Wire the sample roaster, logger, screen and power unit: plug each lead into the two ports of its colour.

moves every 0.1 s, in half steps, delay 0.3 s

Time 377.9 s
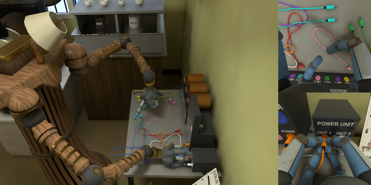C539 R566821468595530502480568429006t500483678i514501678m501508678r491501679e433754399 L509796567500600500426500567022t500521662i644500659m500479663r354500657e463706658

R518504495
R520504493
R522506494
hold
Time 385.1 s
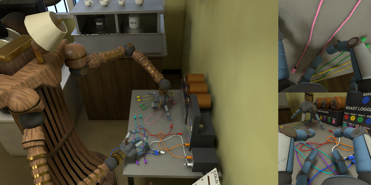C539 R493806500568506573549571449075t500452679i547500679m500547679r453500678e380771372 L527822593487597520416500446022t500521662i644500660m500479663r354500657e469719652

L481474520i503500497
L493456506i504500496
L497450497e502470501
L496454498e502468501
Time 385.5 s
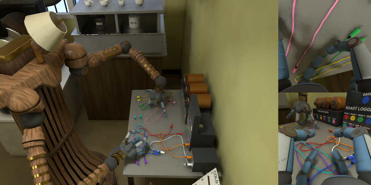C539 R493806500568506573549571449075t500452679i547500679m500547679r453500678e380771372 L520822602487597520416500446022t500521662i643500660m500479663r354500657e461717659

L498464499
L498478499
L498488499
L498496499
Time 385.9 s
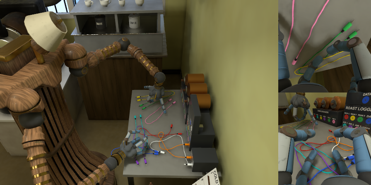C539 R493806500568506573549571449075t500452679i547500679m500547679r453500678e380772372 L520813603487597520416500446022t500521662i643500660m500479663r354500657e460711661

hold
hold
R496498500501498498500 L503496484501502498500
R495498502499498497500 L512494468499506497500
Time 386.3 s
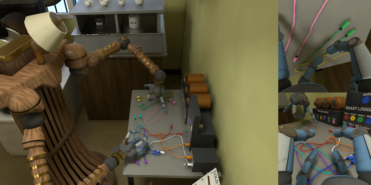C539 R493806500568506573549571449075t500452679i547500679m500547679r453500678e380772372 L520810603487597520416500446022t500521662i643500660m500479663r354500657e460709661

L524492440494514498500
R496498500501500498500 L533490418493522497500
L539488406493528495500e554504445
L541488400492532494500i504500496e553502442
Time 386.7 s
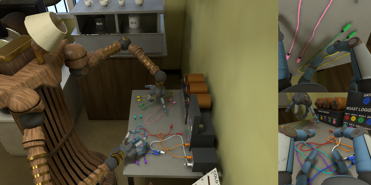C539 R492806500567506574550570449075t500452679i547500679m500547679r453500678e381770371 L522809599488597520414500449022t500521662i643500660m500479663r354500657e462709659

L541488400487536494500e548506444
L541488400486538496500
L542486403486536496500
L541488400486536496500
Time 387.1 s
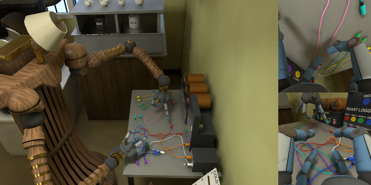C539 R492806500567505574550570450075t500452679i547500679m500547679r453500678e382769371 L531807578495599515405500470022t500521662i643500660m500479663r354500657e472710649

L541490400488534497500e541514435
L542496403488530497500e541510431
L539514410490522498500
L531532424494514499500
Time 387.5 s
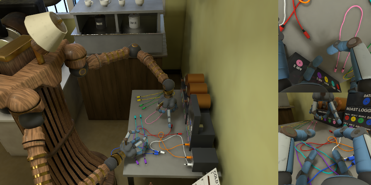C539 R492806500567505574550570450075t500452679i547500679m500547679r453500678e381770371 L541805556499600506400500497022t500521662i643500660m500479663r354500657e481713637

L518536453496508498500
L507532483
L500518500
hold
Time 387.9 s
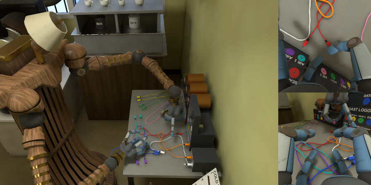C539 R492806500567505574550570450075t500452679i547500679m500547679r453500678e382770371 L550810537499600501401499513022t500521662i643500660m500479663r354500657e489718622

hold
hold
hold
hold
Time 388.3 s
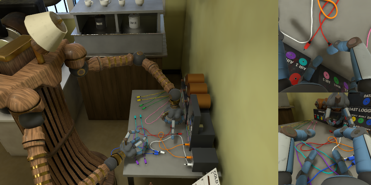C539 R492806500567505574550570450075t500452679i547500679m500547679r453500678e382770371 L550813537501600500401501513022t500521662i643500660m500479663r354500657e490721620

L497498501
L497498503
hold
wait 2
L494506498t500499500i503500497m500501500
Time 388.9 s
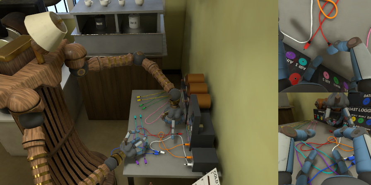C539 R492806500567505574550570450075t500452679i547500679m500547679r453500678e382770371 L550813537501600500401501513022t500521662i643500660m500479663r354500657e490721620

L489516495t500498499i502500498m500504498r502500502
L482532490t500498500i503500497m500502500r500500501e503518488
L481544489501500503500t500499500i503500497m500502499e502522486
L484548491t500496497i501500499m500506496r503500503e503526482
L487544494500500500500t500499500i504500497m500501500r501500500
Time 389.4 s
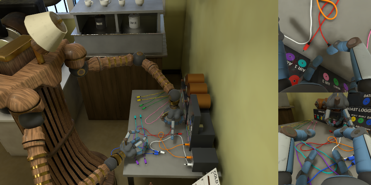C539 R492806500567505574550570450075t500452679i547500679m500547679r453500678e382770371 L549815536501600500401501513020t500520662i643500661m500480662r354500657e490722620

L492532499t500497498i502500498m500505497r501500501
L496524500t500501502i505500496m500498503r497500498
L497518501t500499500i501500499m500501500r499500499
L498514499t500496498i495500504m500506497r503500503
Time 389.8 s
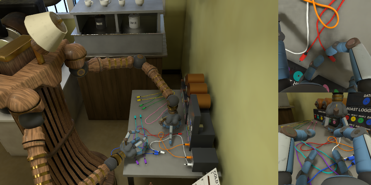C539 R492806500567505574550570450075t500452679i547500679m500547679r453500678e382770371 L546825534499600500401499513013t500517660i641500662m500484660r357500660e490727618

L500508500t500500501i501500499m500501500r499500499
L498504499m500497503
Lm500495504
Lt500503503i502500498
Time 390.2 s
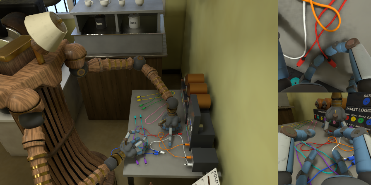C539 R492806500567505574550570450075t500452679i547500679m500547679r453500678e382770371 L546830535500600500401500513010t500516661i644500660m500486660r357500660e489730617

L497500501m500496503
Lt500503503
Lt500500502m500500502
Lt500497501m500503501
